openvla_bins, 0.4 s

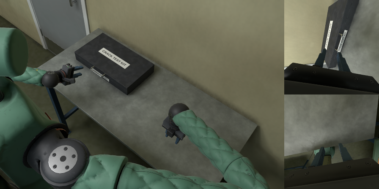R 143 205 1259, -5 61 79, 77 53 -36, 46. L -357 -136 1536, 56 -28 78, -30 81 51, 36. Base. Camera 1317, 3 -61 -79

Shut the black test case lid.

done
